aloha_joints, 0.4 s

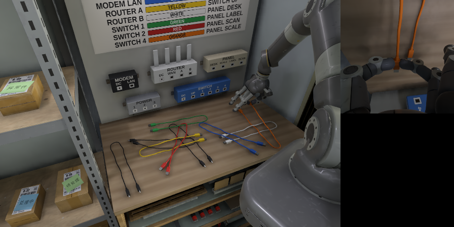R joints 53 59 12 78 -16 44 -124, 565 -448 53, 16 3 -99, 34 94 9, 7, tips 0 -17 157, 30 105 172, 0 14 158, -30 96 176. Torso joints 884. Base. Camera 2 438 711, 68 -44 -59, -56 -82 -4
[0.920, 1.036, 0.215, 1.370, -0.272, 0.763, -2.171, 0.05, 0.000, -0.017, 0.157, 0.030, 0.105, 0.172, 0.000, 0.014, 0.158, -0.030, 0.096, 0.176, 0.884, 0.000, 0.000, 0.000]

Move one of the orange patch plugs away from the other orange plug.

[0.907, 1.018, 0.174, 1.407, -0.215, 0.713, -2.019, 0.00, 0.000, 0.002, 0.145, 0.030, 0.099, 0.175, 0.000, -0.015, 0.138, -0.030, 0.095, 0.176, 0.884, 0.000, 0.000, 0.000]
